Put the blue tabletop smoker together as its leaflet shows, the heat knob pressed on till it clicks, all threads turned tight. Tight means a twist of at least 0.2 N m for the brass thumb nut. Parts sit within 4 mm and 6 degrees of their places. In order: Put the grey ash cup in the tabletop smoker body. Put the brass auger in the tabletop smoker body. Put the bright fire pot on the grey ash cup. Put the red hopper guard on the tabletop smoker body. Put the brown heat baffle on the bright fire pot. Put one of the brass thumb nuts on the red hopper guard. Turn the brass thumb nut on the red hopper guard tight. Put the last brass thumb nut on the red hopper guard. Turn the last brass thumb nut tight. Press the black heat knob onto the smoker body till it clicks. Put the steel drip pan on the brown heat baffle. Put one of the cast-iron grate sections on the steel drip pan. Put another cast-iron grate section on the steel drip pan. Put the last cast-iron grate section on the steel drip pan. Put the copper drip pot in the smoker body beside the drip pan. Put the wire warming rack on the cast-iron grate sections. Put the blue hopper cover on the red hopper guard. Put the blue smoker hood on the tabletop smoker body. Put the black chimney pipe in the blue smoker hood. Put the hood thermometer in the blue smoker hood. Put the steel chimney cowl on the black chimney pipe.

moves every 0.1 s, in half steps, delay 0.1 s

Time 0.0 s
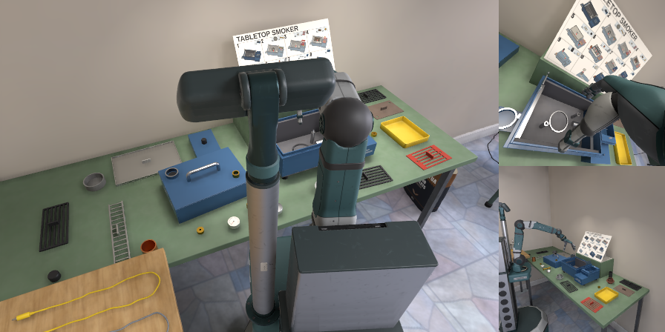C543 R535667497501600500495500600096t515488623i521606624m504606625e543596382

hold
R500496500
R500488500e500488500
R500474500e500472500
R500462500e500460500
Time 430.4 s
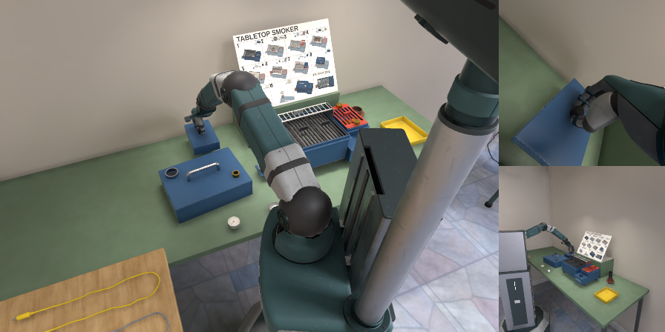C543 R439705524500600500455499589015t515531624i524561625m506561625e490605433

R489404457498494499500
R489404457498494499500
R491404457500494500500
R489408459500496500500
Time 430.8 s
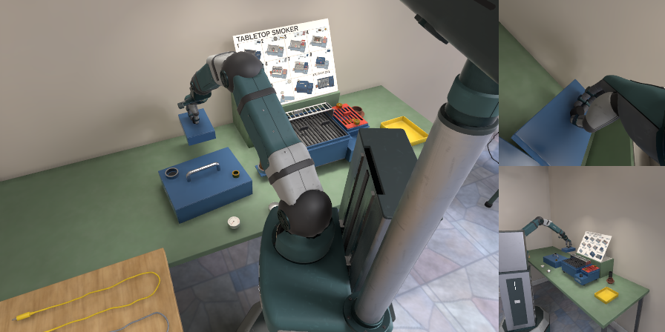C543 R438684515500600500452500587015t515531624i523561625m505560625e492589423

R490414461498496499500
R491428467498496499500
R493442475
R496466485500498500500
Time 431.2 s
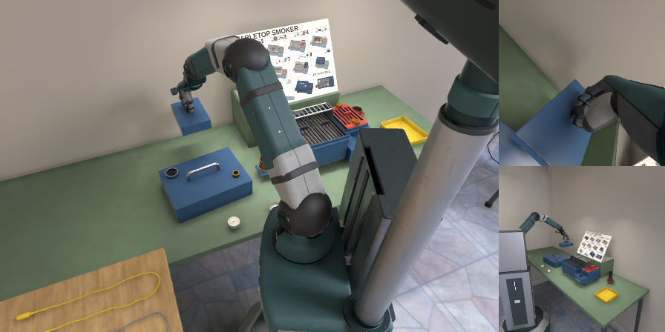C543 R436666507500600500449500586015t515531624i523561625m505560625e495578414

hold
hold
Rt501527489i498485494
B499500501
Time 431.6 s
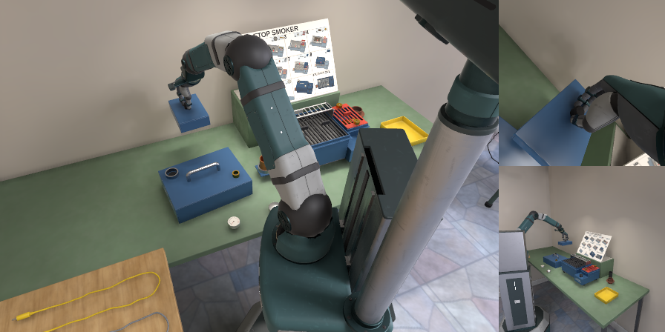C543 R435662505500600500448500585015t515531624i523561625m505560625e496576412

B493500508
B482500521
R502496499 B469499540
R501494498 B458497559
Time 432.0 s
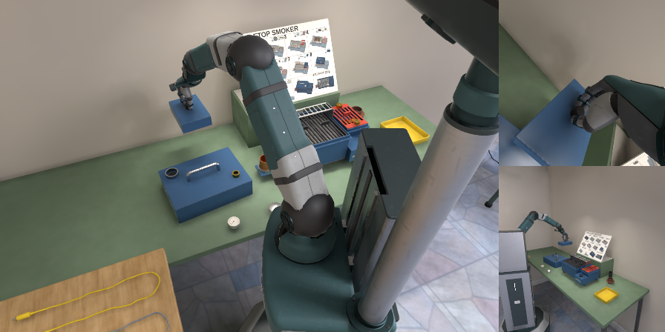C543 R437663504501600500447500585015t514531624i523561625m505560625e499576411

B449496570
R499498498 B442495576
B437494580
B435493581
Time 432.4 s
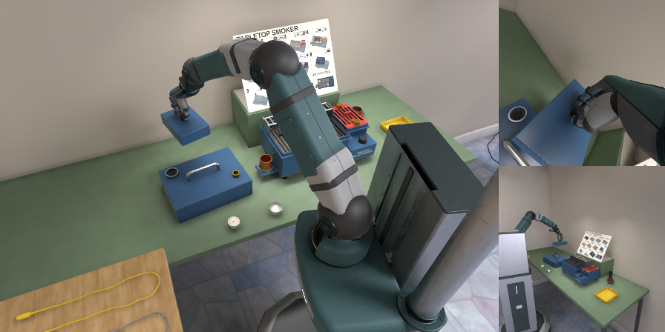C543 R435662484500600500433500574015t514531624i523561625m505560625e512577404

B437494576
B441494569
B448495560
B457496548
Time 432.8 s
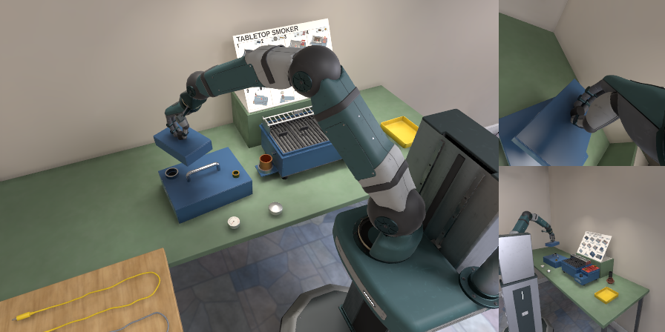C543 R438662455500600500417500555015t514531624i523561625m505560625e534576396

R500498500 B469497533
B482497518
R499500502 B492498502
B491498489
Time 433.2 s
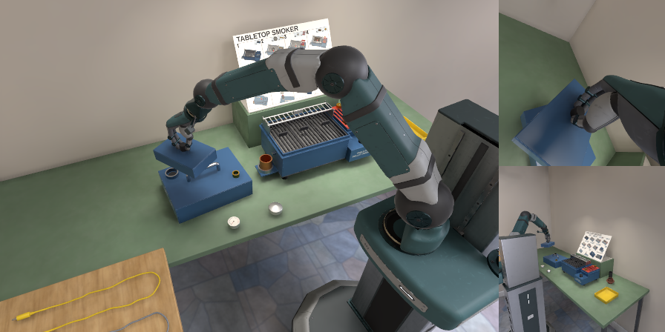C543 R442662446500600500412500548015t514531624i523561625m505560625e541576396

B482498479
R505496503 B470498467
B460500452
R502496501 B451501440
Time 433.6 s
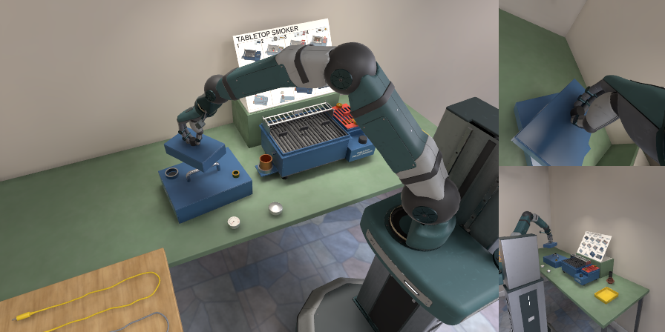C543 R451663456500600501414500551015t514531624i523561625m505560625e548576402

R502496501 B444502433
B439503427
R504496501 B435504422
B433505422
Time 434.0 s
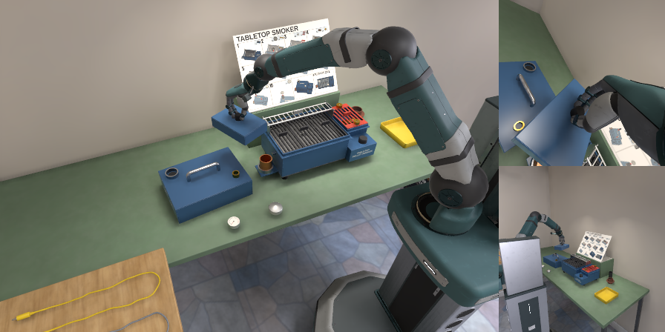C543 R489662490500600500424500565015t514531624i523561625m505560625e575576420

B433505423
B435505427
R499498498 B440505433
B446504440
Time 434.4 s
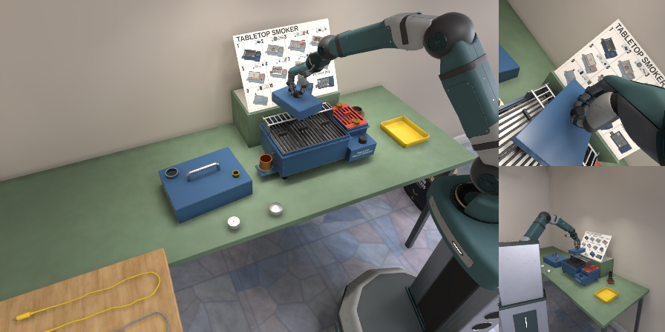C543 R543662523500600500440500580015t514531624i523561625m505560625e612576436

R498498499 B455504451
B464503461
R498498499 B474502474
B485502487
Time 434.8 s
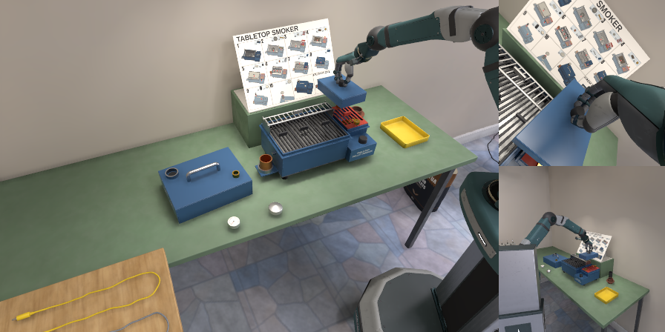C543 R585662539500600500453500588015t514531624i523561625m505560625e639577443

R495498497
hold
hold
hold
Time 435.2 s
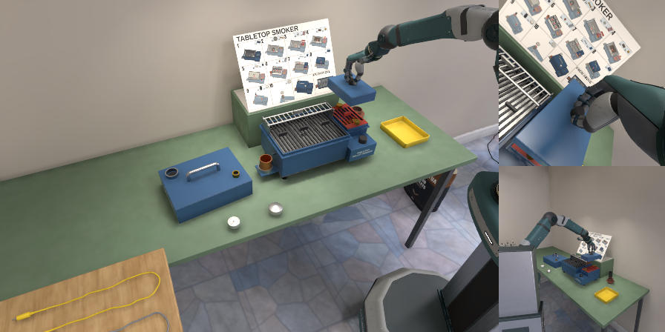C543 R591662541500600500455500589015t514531624i523561625m505560625e644576443

hold
hold
R502518499 B500500500
R508540498
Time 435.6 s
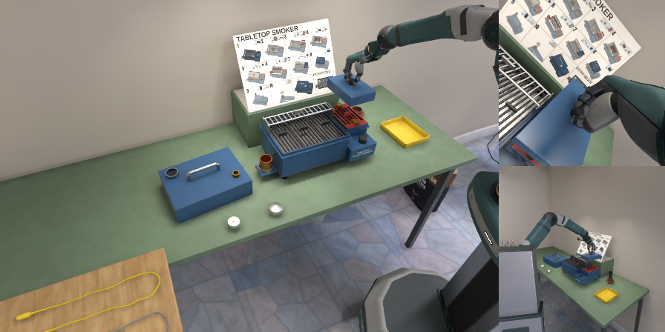C543 R591662541500600500455500589015t514531624i523561625m505560625e644576443

R510556497500502500500
R510562497
R508558498
R506546498
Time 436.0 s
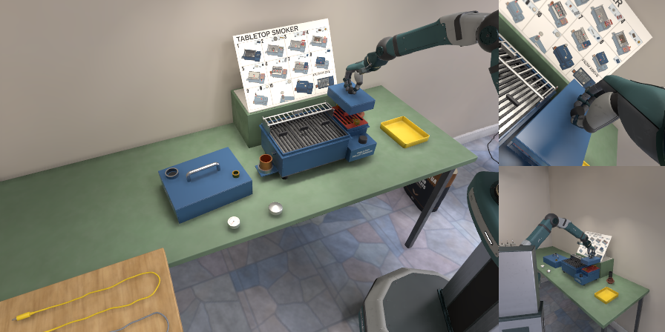C543 R593674540500600500456500590015t514531624i523561625m505560625e643579446

R504534499
R502522499
R502510499
hold
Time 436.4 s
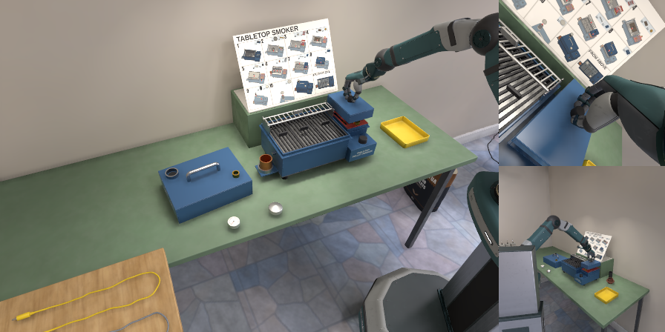C543 R594682540500600500456500590015t514531624i523561625m505560625e642582449

hold
hold
R499510498502500501500
R499524496505500503500
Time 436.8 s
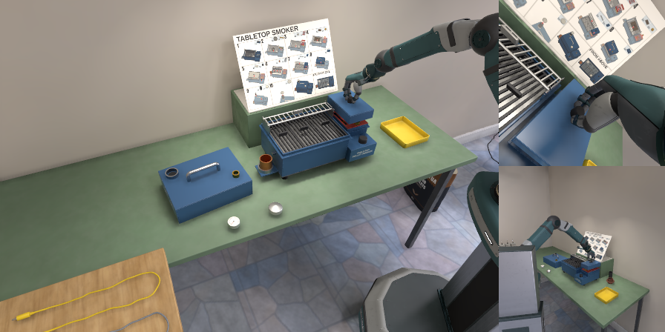C543 R594683540500600501456500590015t514531624i523561625m505560625e642582449

R499536496
R500538500502498499500t501527489i498485494m501487494
R500534500
R500522500
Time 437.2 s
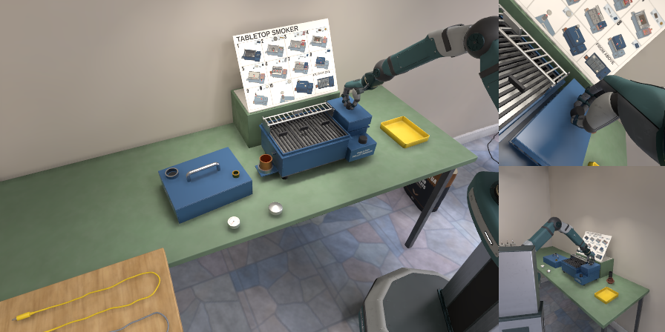C543 R594691540500600503455497589015t514531624i523561625m506561625e641586452

R499512498
hold
R499500498
hold
R499502498t501521493i498488496m500490496
Rt500507498i499496499m500497499
Rt500499500i500501500m500501500
Rt500497500i500503500m500503500
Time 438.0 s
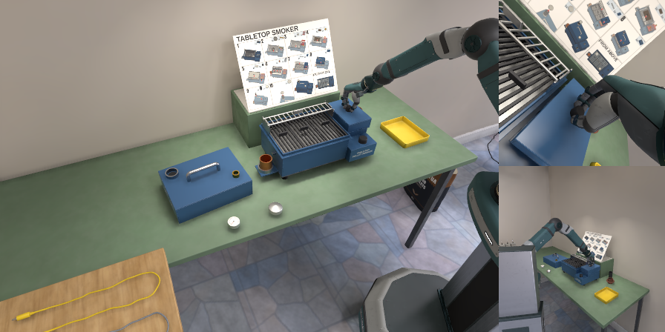C543 R594693540500600503455497589016t514530624i524561625m506562626e640586452

Rt500495500i500505500m500505500
Rt500494500i500507500m500508500
Rt501495500m500507499
Ri500503500m500503500
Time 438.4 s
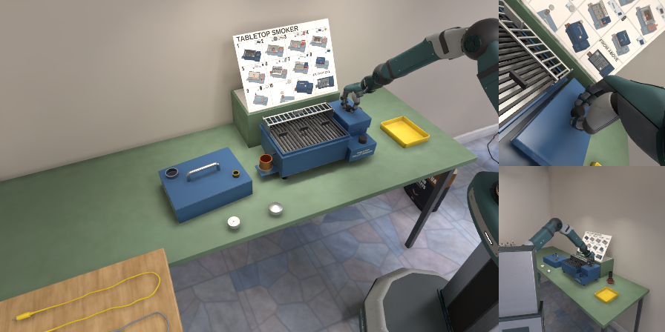C543 R594693540500600503455497589025t514526624i524566625m506567626e640586452

Rt501497501
Rt501498501m500499500
hold
R500500500
Rt501500500
R500496500t501496500i500504500m500504500
R499472498t501495500
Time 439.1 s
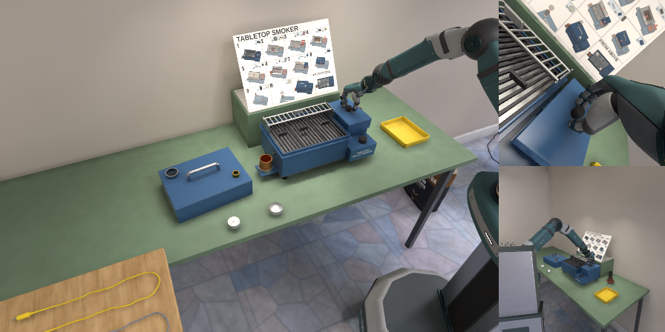C543 R594693540500600503455497589032t515523625i524569625m506569625e640586452

R496446493t500497500
R485432475496500501500t499500500
R471432452490498501500
R455456429488496501500
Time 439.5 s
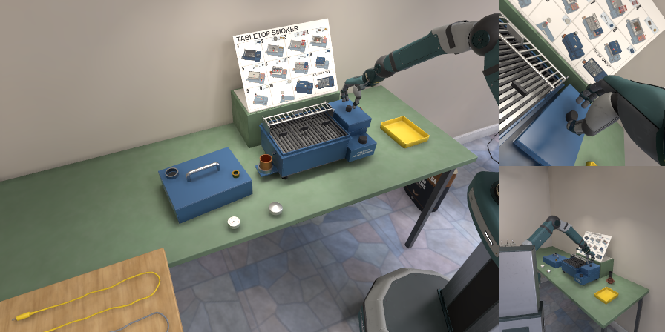C543 R592683537499600502455498589039t516519625i524573625m506573625e642581448

R447486415485496500500t500501500
R443504407484494500500
R439510406483494498500
R438512404483494498500
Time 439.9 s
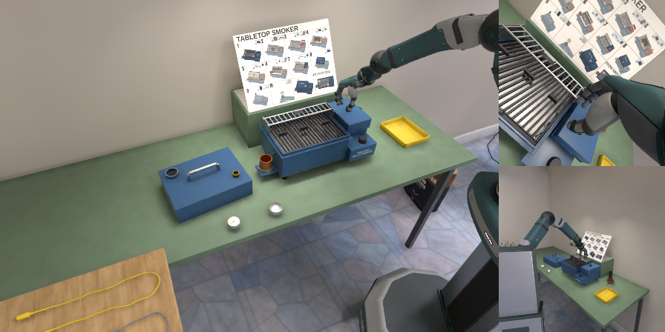C543 R582678520499600492452507587038t515520625i524573625m506573625e639575439

R438512403483494498500
R440512404484494496500
R440512404484492496500
R438512404486492495500
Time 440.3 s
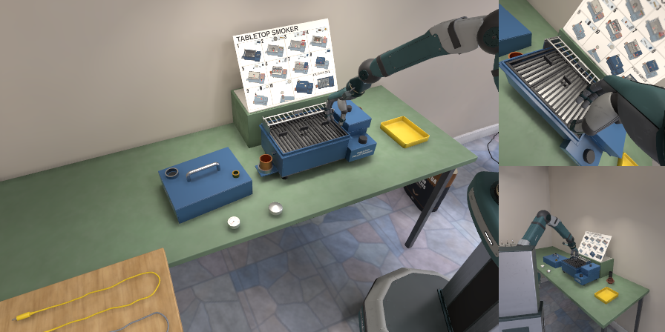C543 R570681499502598480448518584038t515520625i524573625m506573625e634574433

R438510403486492495500
R438510403486492493500
R438512403486492493500
R438514403487492491500
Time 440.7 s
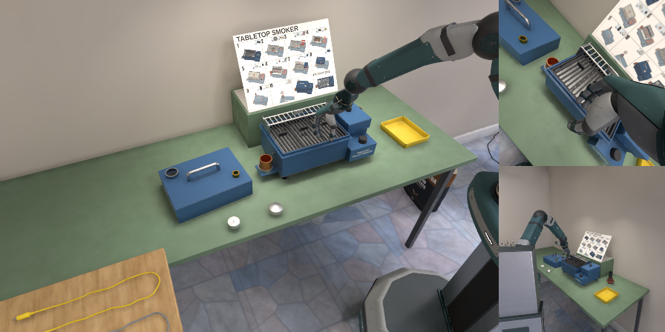C543 R558683478507595471444528578038t515520625i524573625m506573625e628574427

R438512403487490491500
R440512402489492490500
R439512400489492490500
R437512401491492490500
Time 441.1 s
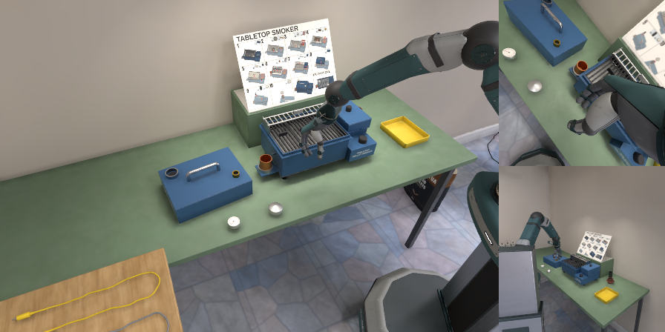C543 R545686457516591463442539571038t515520625i524573625m506573625e620577422

R440512402491492490500
R440512404493492489500
R440510402493492489500
R440512402495494489500
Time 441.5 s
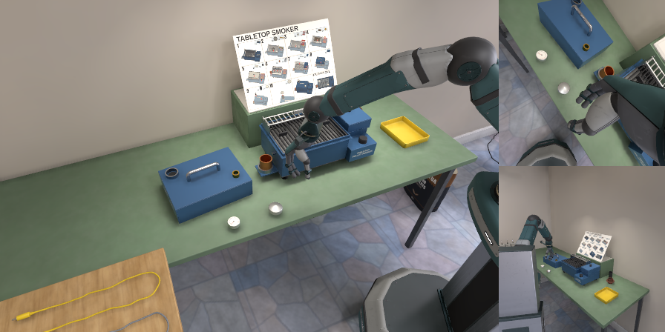C543 R533688436526587458441548565038t515520625i524573625m506573625e610583415

R440512404495494489500
R443512407495494487500
R446512411497496488500
R453510423497496490500
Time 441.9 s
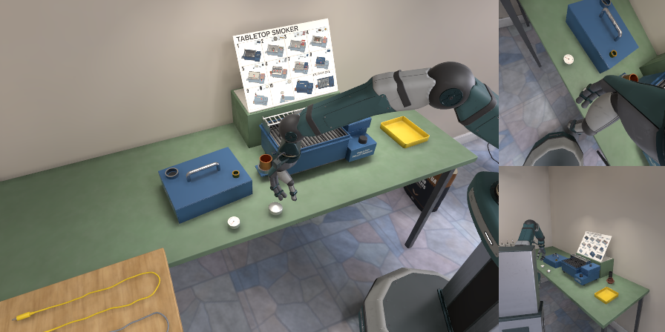C543 R521691415536583457443556560038t515520625i524573625m506573625e600593407

R464506441498498492500
R479504468
R493502489500500500500
hold
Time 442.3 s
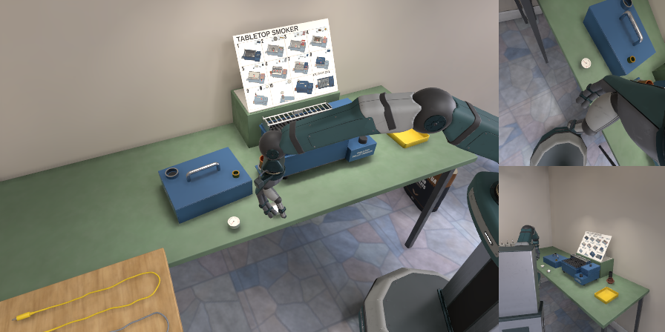C543 R513692402542580456445560558038t515520625i524573625m506573625e593603401

hold
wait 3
R501500502
hold
hold
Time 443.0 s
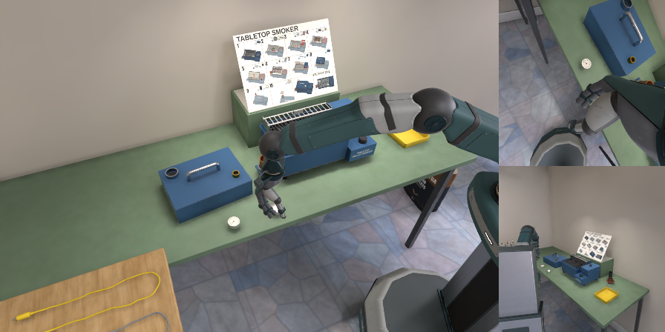C543 R513692402541580456445560558038t515520625i524573625m506573625e593603401

hold
B503500499
B511500495
B522500489
B533499482
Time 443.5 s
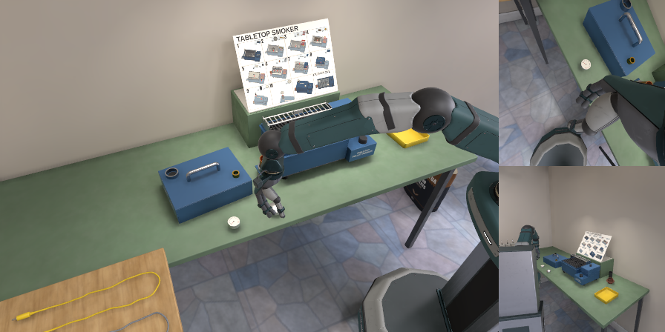C543 R512692403541580456445560558038t515520625i524573625m506573625e591603402

R496502501 B543499476
R497500503 B552499473
R499502502 B559498471
B563498468
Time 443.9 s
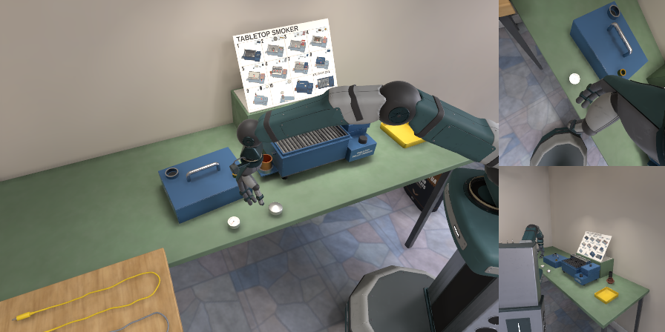C543 R495692417538580454449560562038t515520625i524573625m506573625e575603411

B565498468
R500498500 B566498468
B564498468
B560498470
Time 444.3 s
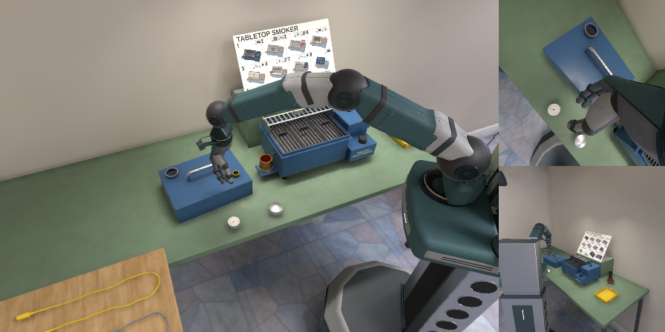C543 R471692441533580450455560566038t515520625i524573625m506573625e550603426

B554498474
B546499478
B536499483
R501498498 B525499488
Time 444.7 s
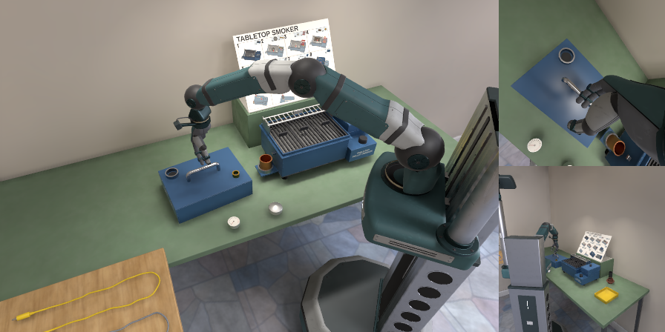C543 R452692463529580447461560570038t515520625i524573625m506573625e530603441

B513500494
hold
R503498497
hold
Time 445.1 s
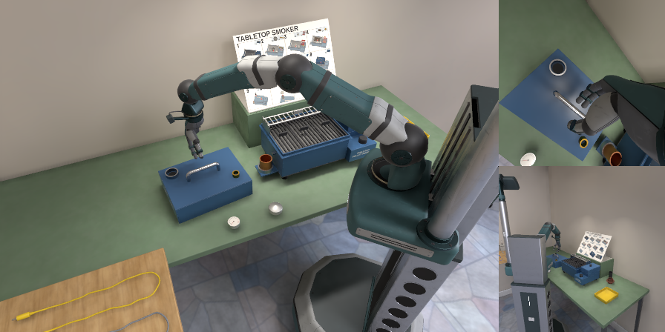C543 R447692469528580447463560571038t515520625i524573625m506573625e524603446

hold
hold
hold
R504518499
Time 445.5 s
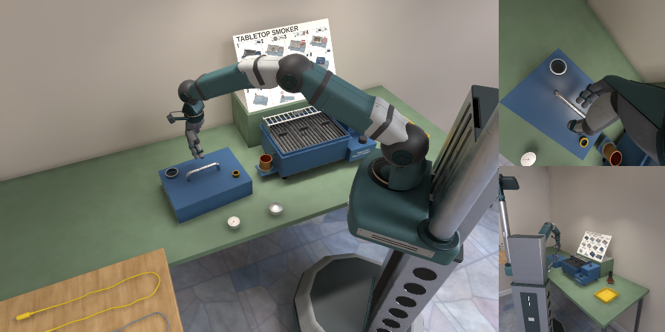C543 R447692469528580447463560571038t515520625i524573625m506573625e524603446

R506534498
R504526499
R502510499
hold
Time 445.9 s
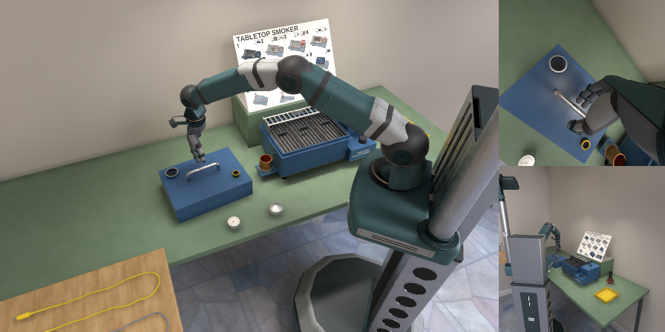C543 R448697468528580447463560571038t515520625i524573625m506573625e524604446

hold
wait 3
R499498498
hold
hold
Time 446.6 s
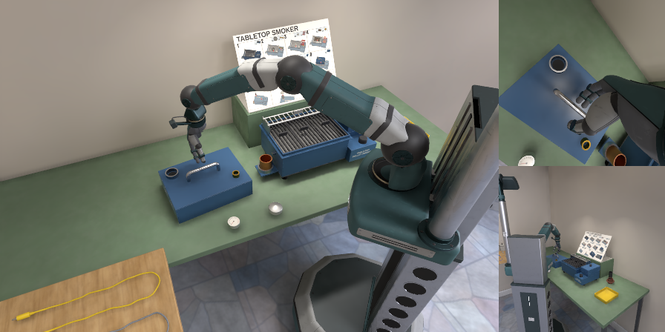C543 R448697468528580447463560571038t515520625i524573625m506573625e524604446

hold
R501516502
R499532502
R499540502
R500542500
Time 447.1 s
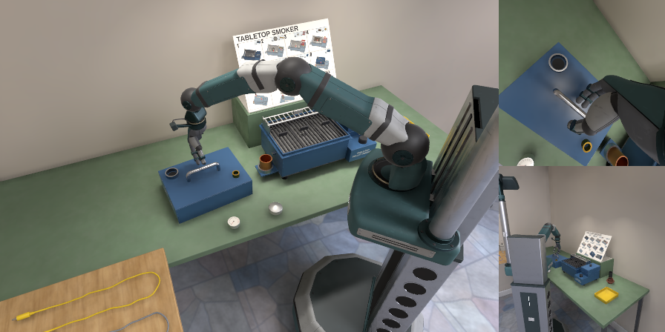C543 R448700468528580447463560571038t515520625i524573625m506573625e523606446

R500534500
R500526500
R500514500
hold
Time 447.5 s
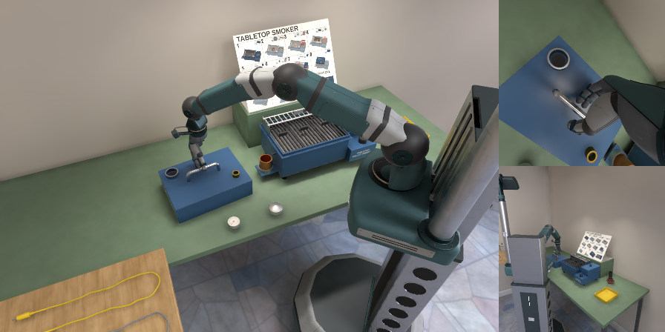C543 R448708468528580447463560571038t515520625i524573625m506573625e522610447

hold
hold
R499498502
hold
R500500500
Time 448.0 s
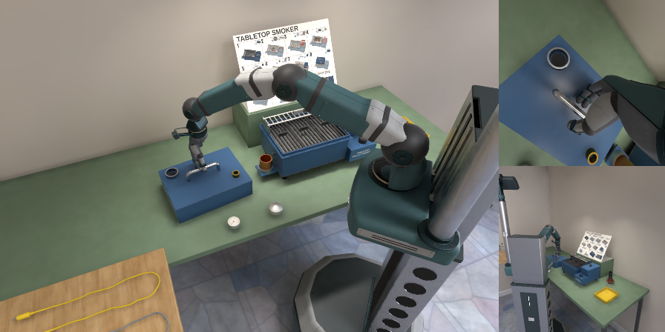C543 R448708468528580447463560571038t515520625i524573625m506573625e521610447

hold
hold
Rt500506500i500495500m500495500
hold
Ri500495500m500495500
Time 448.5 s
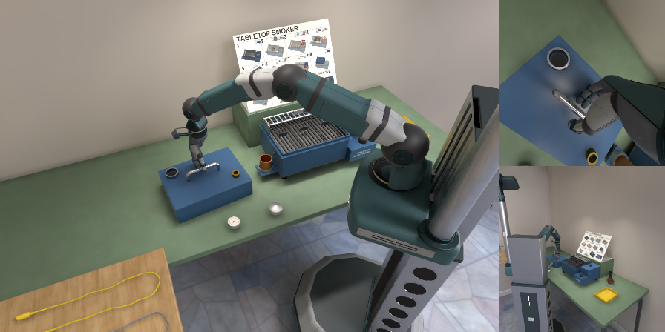C543 R448708468528580447463560571033t515523625i524571626m506571625e521610447

Rt500505500i500494500m500495500
Rt500505500i500495500m500495500
Rt500505500i500494500m500495500
Rt500505500i500494500m500495500
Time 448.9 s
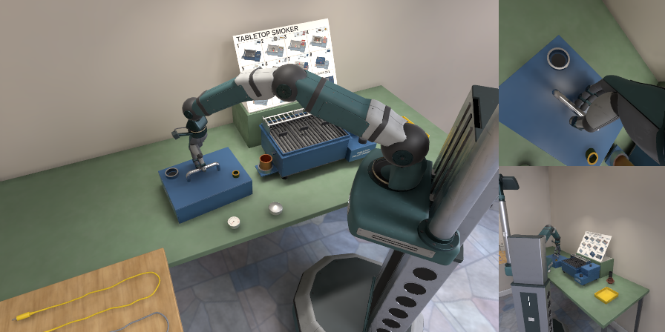C543 R448708468528580447463560571021t515529625i524564626m506565625e521610447

Rt500505500i500494500m500495500
Rt500505500i500494500m500495500
Rt500503500i500498500m500497500
Rt500508497i499495498m500497498
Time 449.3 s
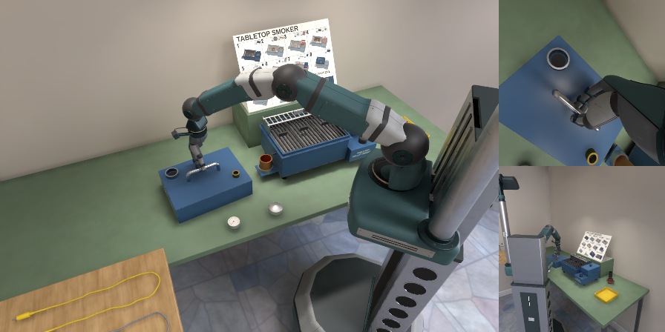C543 R448708469528580447463560571011t515534625i524559626m506560626e521610447

Rt502519492i498490495m500492495
Rt502524489i497487494m499489494
Rt503525489i497486494m499488494
Rt503526488i497485494m499488494
Rt503526488m499487494
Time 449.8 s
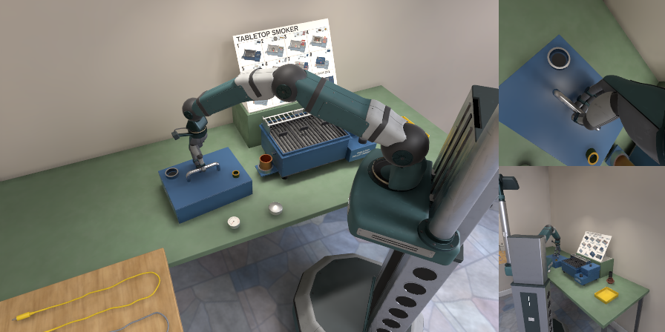C543 R448708468528580447463560571007t515537623i524559625m506559624e521610447

hold
R501496502
R501486502
R501474502
R503458503500498500500
R509448504
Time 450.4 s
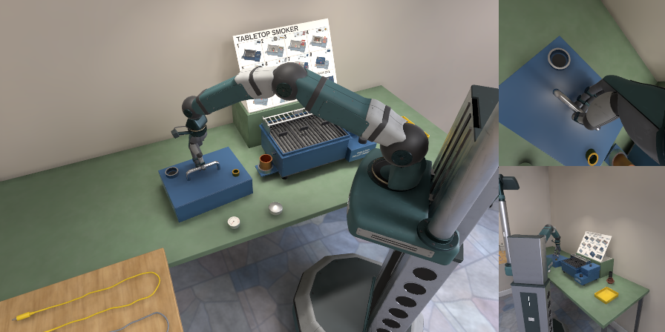C543 R448706468528580447463560571007t515537623i524560625m505560625e522609447

R515432511
R522424515
R536420518
R546418519500498500500
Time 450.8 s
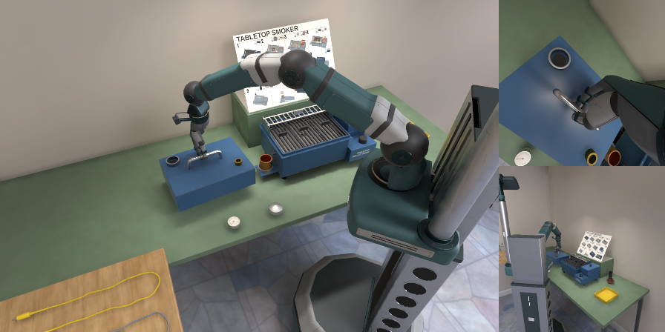C543 R452693471528580447462560570007t515537623i524560625m505560625e526601447

R554414525
R559412530499498498500
R563410529
R563410529
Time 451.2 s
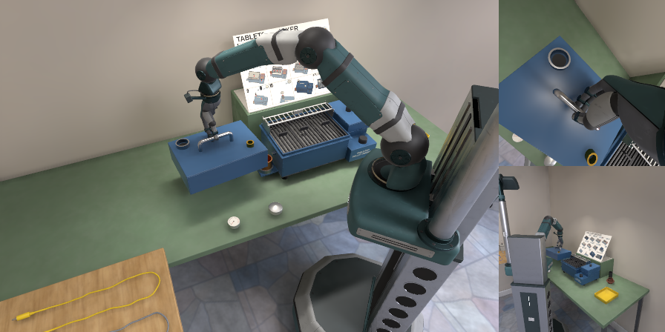C543 R464675476529580447461560570007t515538623i524560625m505560625e536587447

R566414530500498500500t503524489i497483493m500485492
R571420533
R580432537
R587444541
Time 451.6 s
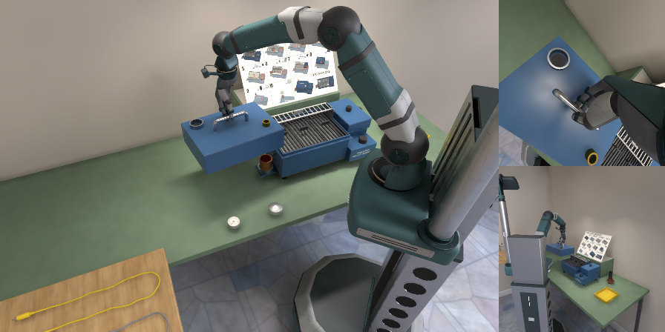C543 R479659483529580448461560570007t515537623i524559625m507560625e548575446

R592458544499502498500
R596470545
R596476545499502498500
R596478545500504500500
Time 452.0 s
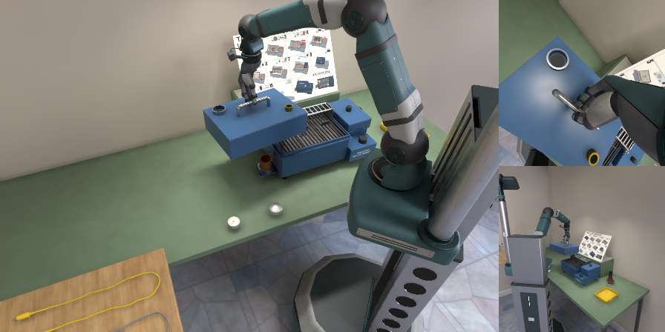C543 R499652492529580447462560570007t515537623i524559625m507560625e561567446

R598478545500506500500
R598478545
R596480545500506500500
R596480545500508500500
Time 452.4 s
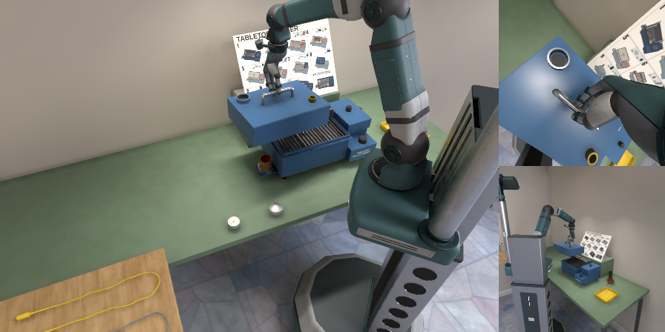C543 R520648502526580446464560572007t515537623i524559625m507560625e572563445

R592482542499506498500
R583488541498506499500
R571502533500506500500
R556516527500504500500
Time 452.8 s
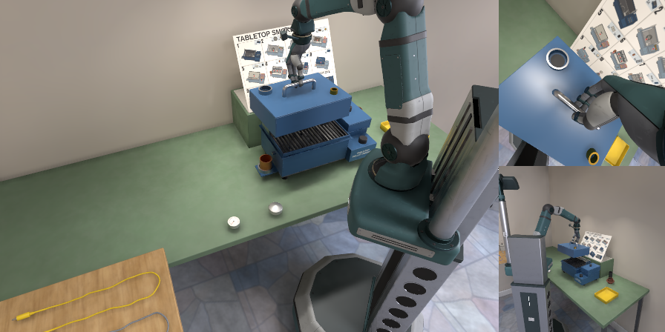C543 R538646511524580444469560573007t515537623i524559625m507560625e579561445

R538526519500502500500
R522530513
R510528506
R502518501
